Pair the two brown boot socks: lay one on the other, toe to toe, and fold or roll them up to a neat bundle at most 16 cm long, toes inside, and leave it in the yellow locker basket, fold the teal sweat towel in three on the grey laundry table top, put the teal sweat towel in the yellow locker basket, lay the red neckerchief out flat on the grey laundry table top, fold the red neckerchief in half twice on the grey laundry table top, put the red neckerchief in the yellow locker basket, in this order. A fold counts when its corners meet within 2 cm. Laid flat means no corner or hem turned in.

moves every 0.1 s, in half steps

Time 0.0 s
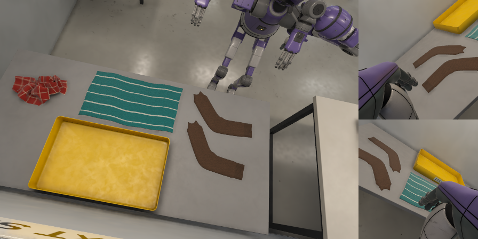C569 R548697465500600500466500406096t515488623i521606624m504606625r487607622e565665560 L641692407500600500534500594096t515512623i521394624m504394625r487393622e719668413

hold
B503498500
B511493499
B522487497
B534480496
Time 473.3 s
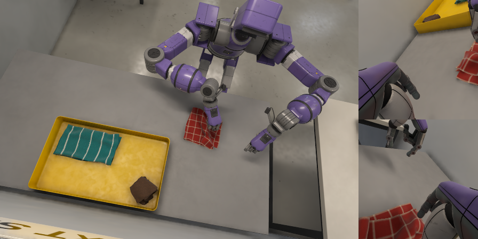C569 R567745337500600500536500407030t515516624i515578625m506544574r490540566e494706397 L613740310499600500571501570027t515483625i515424625m506457574r490460566e692697370

R539514449500558500500 L539500498500492500500
R538516452499558503500 L533500499502492499500
R536516457499554503500e578496447 L529500499502492499500
R529514465498542501500e563496461 L521500498500492500500
R520510477498530501500e545500475 L513500500
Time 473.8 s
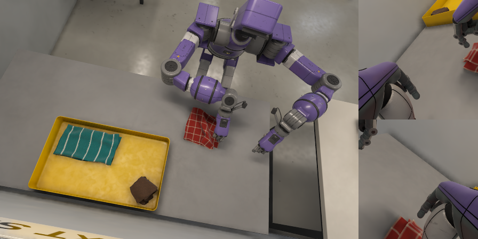C569 R577748324500600500483500401030t515516624i515578625m506544574r490540566e513705383 L622740309499600500565500576027t515483625i515424625m506457574r490460566e697698374

R510506488500516500500 L507500501
hold
L500500500
hold
R500506500
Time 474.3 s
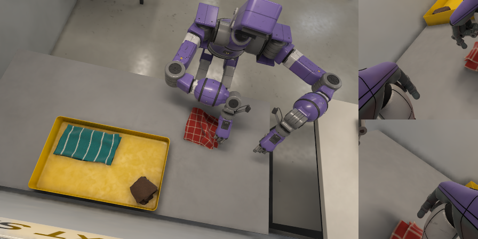C569 R578749322500600500476500403030t515516624i515578625m506544574r490540566e516706381 L623740309499600500565500576027t515483625i515424625m506457574r490460566e697698374

R502526499
R503548496503500501500
R504568496
R504578496e506534499
R504562498 Le500492500
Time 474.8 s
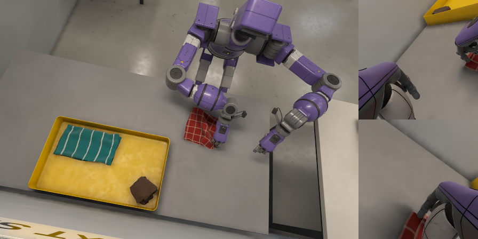C569 R579764322500600501476501403030t515516624i515578625m506544574r490540566e518713381 L623740309500600500565500576027t515483625i515424625m506457574r490460566e697698374

R500536500
R500514500
hold
Rt500499500i501500500
hold
Rt500503501i501498501
Rt500505501i500495501
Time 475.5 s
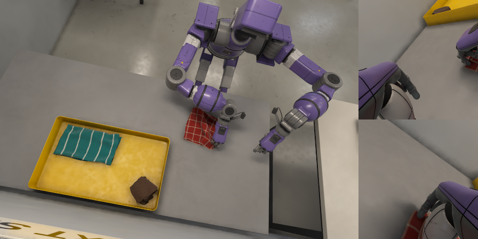C569 R579766321500600500476500403030t515516624i515578625m506544574r490540566e518714381 L623740309500600500565500576027t515483625i515424625m506457574r490460566e697697374

R499510503t500505500
Rt500505500i500494500
R499510503t500505500i501493500
Rt500505500i501492500
Rt500505500i501492500
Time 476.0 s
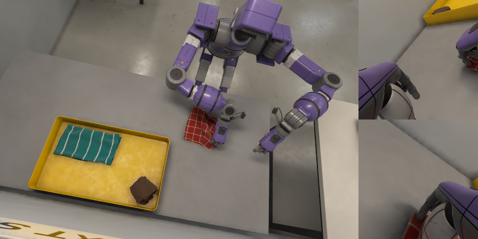C569 R580766321500600500476500403022t515522625i515574626m506543574r490540566e518714381 L623740309500600500565500576027t515483625i515424625m506457574r490460566e697697374

Rt500505499i500491499
R499510503t500505500i500491499
Rt500505500i501491499
Ri501492500
Rt500505500i501493500
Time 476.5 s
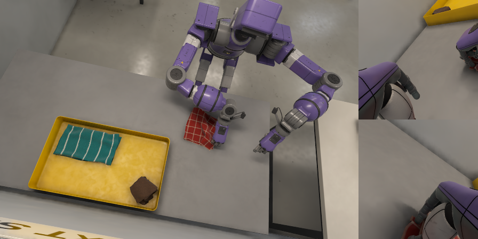C569 R580766321500600500476500403013t515527625i515566626m506543574r490540566e518714381 L623740309500600500565500576027t515483625i515424625m506457574r490460566e697697375

Rt500505500i500494500
Rt500505500i501492500
Rt500506499i501492499
Rt500506500i501490499
R500510504t500505500i501490499
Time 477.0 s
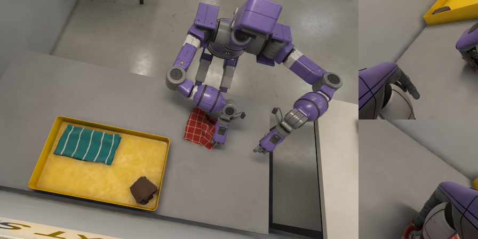C569 R579766321500600500476500403000t515535625i516558627m506544574r490540566e518714381 L623740309500600500565500576027t515483625i515424625m506457574r490460566e697697374

Rt500504500i501492499
Rt500505500i502491498
Rt500506500i502491498
Rt500506500i501495499
Rt501510496i502486495m500500499r500500499
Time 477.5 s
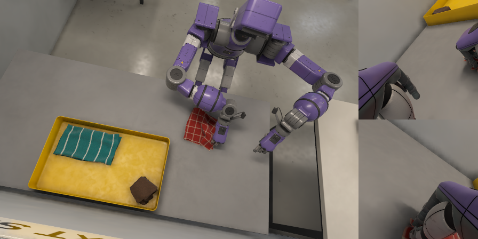C569 R580766321500600500476501403000t515539626i517555627m506544574r490540566e518714381 L623740309499600500565500576027t515483625i515424625m506457574r490460566e697697375

Rt502519492i503477491m500500497r500500497
Rt503526488i505470486
Rm500500497r500500497
Rm500500497r500500497
Rm500500497r500500497
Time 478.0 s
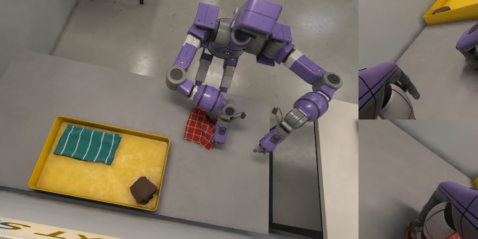C569 R580766321500600501476501403000t513540624i517551625m506544570r490541562e518714381 L623740309499600500565500576027t515483625i515424625m506457574r490460566e697697375

Rm500500497r500500497
R498510501m500500497r500500497
Rm500500497
Rm500500497r500501497
Rm500500497
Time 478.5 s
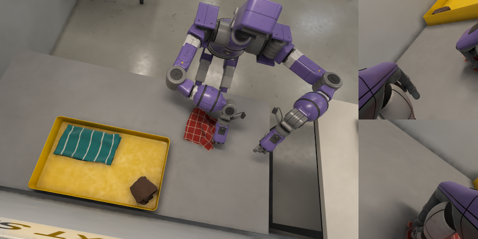C569 R580766321500600500476500403000t513540624i517551625m506544565r490541557e518714381 L623740309499600500565500576027t515483625i515424625m506457574r490460566e697697375

Rm500501498
R500498500500500500500r499501499
R497482504501496502500m500501499r499502499
R493460508501490502500
R483432520500478500500
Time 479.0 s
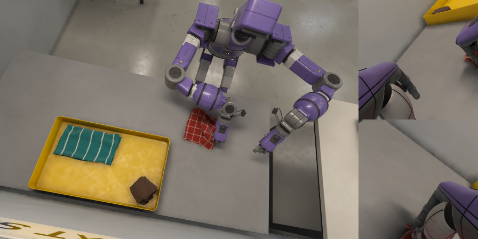C569 R579760323500600501481501402000t512540624i517549625m506545563r489543555e517712381 L623740309499600500565500576027t515483625i515424625m506457574r490460566e697697374

R475418535500468500500
R464416548500460500500e430454542
R455426557502454499500
R448446565502446499500
R442466572502440499500
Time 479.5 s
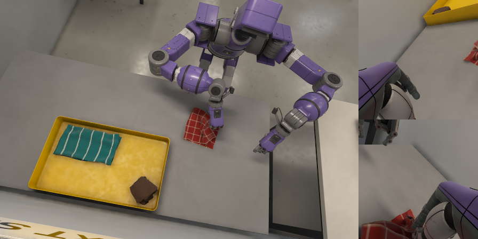C569 R568742337499600500523500403000t511540624i517549625m506545563r489543555e498703394 L623740309499600500565500576027t515483625i515424625m506457574r490460566e697697375

R439484574502438499500
R442500572502440499500
R450508561502448499500
R464508543502462499500t508525490
R479506524502478499500
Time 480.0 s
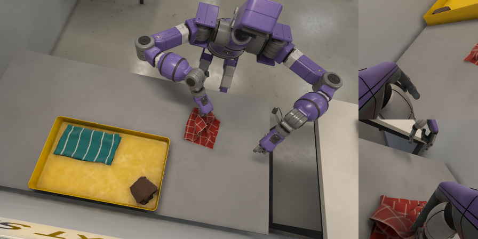C569 R555742352499600500563500422000t506543623i518546624m506545563r489543555e481706415 L623740309499600500565500576027t515483625i515424625m506457574r490460566e697697375

hold
hold
Ri502491494
R500500500500500500500
hold
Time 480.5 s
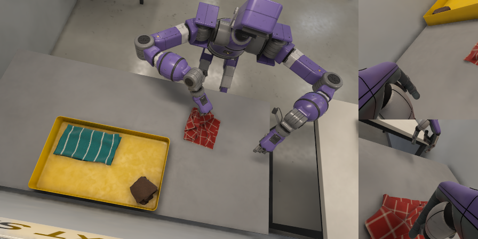C569 R555742353500600500564500423000t508553619i520534618m506545563r489543555e481706416 L623740309500600500565500576027t515483625i515424625m506457574r490460566e697697375

Rt509512495i502492495
Rt507493504i498513506m500499504r501498503
Rm500498506r501498505
Rt507492504i498513506m500498507r500498506
Rt508512496i502493496 Lt500498500i500501500
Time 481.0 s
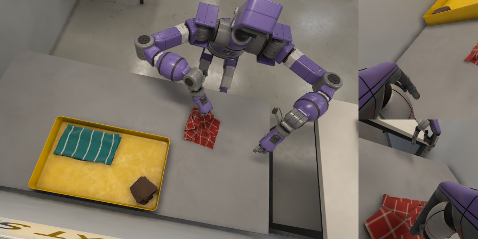C569 R555742353500600500564500423000t508549621i519540622m506543568r490541561e481706416 L623740309500600500565500576027t515483625i515424625m506457574r490460566e697697375

R492500502t507506497i501498498m500500502r500499503 L488500508500498500500t500496500i500503500
R480498501t505488502i498518504m500500502r500499503 L471500517500494500500t500499500i500501500
R463494503t503474505i497533506m500500505r500500504 L445502532499490498500i500501500
R452490502t501468505i499536505m500500505r500500503 L423504548499488498500t500501500
R443488502t502474503i499523502e482492540 L412504556500488500500
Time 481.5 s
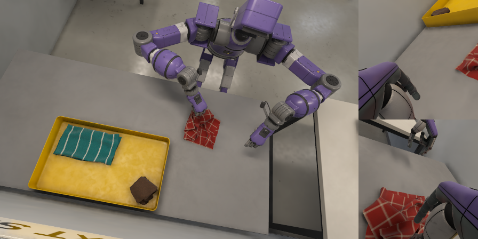C569 R546741353500600500564500423016t510525625i518569625m506543574r490540566e478706421 L610741317500600500559500581025t515481625i515425625m506457574r490460566e693696371

R439488504t503487500i499512499e485488541 L406502559500486500500e445482467
R437488503500498500500i498505500 L405504560500484500500e433480460
R437490503t503498500 L404504558500482500500e421478459
R437492503500496500500 L404510558502480499500
R435496504500496500500t501500500 L404510558500478500500
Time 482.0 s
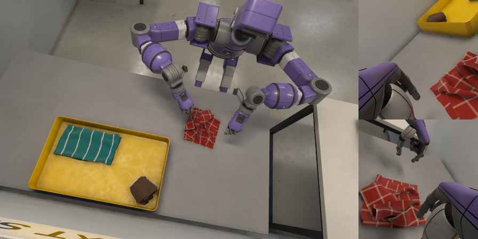C569 R530738354500600500566500425028t514517625i516576625m506544574r490540566e475705432 L585742333501600500545500589025t515481625i515425625m506457574r490460566e675691361

R433498505500494500500t501500500i499500501 L404512558501476502500
R433498505500494500500 L404512558500474500500e380486476
R435500504501494502500 L405514555500472500500e369486485
R435500504501494502500 L406512554500472500500
R445500503500494500500 L423510543500478500500
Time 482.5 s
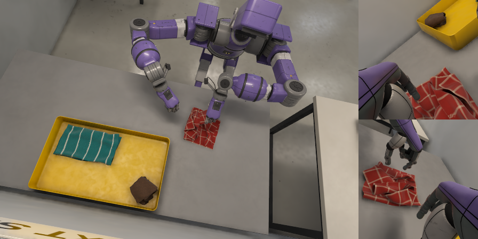C569 R514738355500600500570500428028t514517625i515577626m506544574r490540566e473705439 L562745346500600500524500597025t515481625i515425625m506457574r490460566e643689356

R461500502 L443508533500484500500
R479500502500498500500 L469506518
L488502508
hold
hold
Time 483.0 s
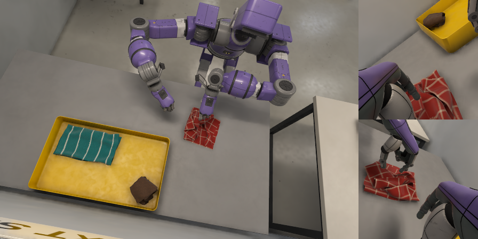C569 R508738356500600500571500430028t514517625i515577626m506544574r490540566e473705441 L554746351500600500517500599025t515481625i515425625m506457574r490460566e632690357

L500500500500510500500
L499500503500522500500
L497500508500536500500e531500495
L496500509500548500500
L494500510501556502500
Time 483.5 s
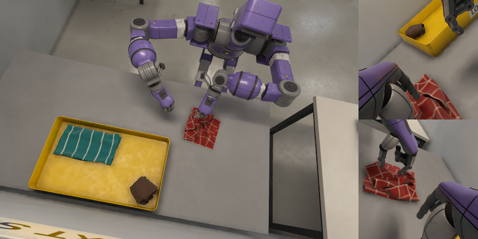C569 R508738356500600500571500430028t514517625i515577626m506544574r490540566e473706440 L554746352501600500545500589025t515481625i515425625m506457574r490460566e637690356

L494498510501558502500e545506495
L495498512501558502500e541504497
L495500512500558500500e535508498
L495504512500558500500e532516497
L496504509501556502500e524514499
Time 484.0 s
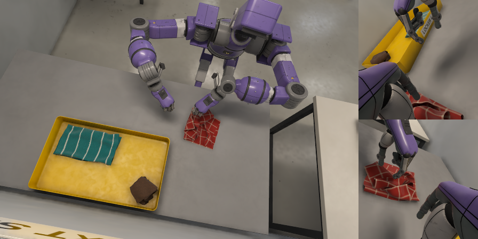C569 R508738356500600500571500430028t514517625i515577626m506544574r490540566e473705440 L552747356500600500585500553025t515481625i515425625m506457574r490460566e646693355

L497508508501556502500
L497512508501556502500
L496516506500556500500
L495516507500556500500
L496526509500554500500
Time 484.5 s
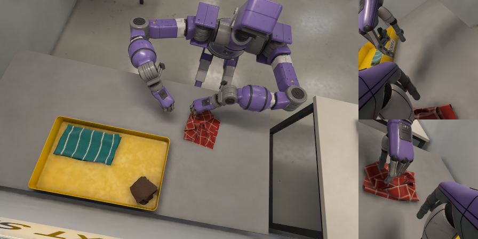C569 R508738356500600500571500430028t514517625i515577626m506544574r490540566e473705441 L551750358500600500600500504025t515481625i515425625m506457574r490460566e650699354

L496536506500548500500
L497546504500530500500
L499550503
L501540502e500516500
L502526499e500506500
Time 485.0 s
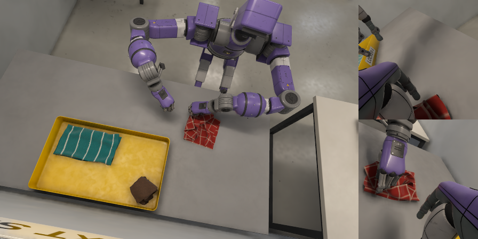C569 R508738356500600500571500430028t514517625i515577626m506544574r490540566e473705441 L551761359500600500599500487025t515481625i515425625m506457574r490460566e648707354

L502512499
L500506500
hold
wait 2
Lt500495500i500505500
hold
